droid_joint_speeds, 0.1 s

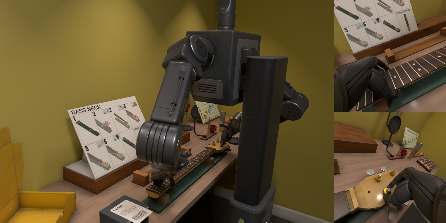R joints -54 9 22 119 0 -35 61, 196 -396 9, 21 14 -97, 56 -83 0, 6, tips 12 26 104, 13 50 106, 6 38 52, -9 36 47, -18 35 42. L joints -27 52 -52 121 -41 -37 109, 196 127 5, 2 -44 -90, -100 -5 0, 34, tips 12 -8 105, 12 -71 105, 5 -38 53, -8 -36 47, -18 -35 43. Torso joints 902. Base. Camera -350 892 525, 56 -79 -24, -81 -59 3

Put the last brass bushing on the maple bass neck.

[0.02, 0.03, 0.01, 0.02, 0.02, -0.05, 0.00, 1.00, 0.000, 0.000, 0.000, 0.000, 0.000, 0.000, 0.000, 0.000, 0.000, 0.000, 0.000, 0.000, 0.000, 0.000, 0.000, 0.00, 0.00, 0.00, 0.00, 0.00, 0.00, 0.00, 0.76, 0.000, 0.000, 0.000, 0.000, 0.000, 0.000, 0.000, 0.000, 0.000, 0.000, 0.000, 0.000, 0.000, 0.000, 0.000, 0.000, 0.000, 0.000, 0.00]
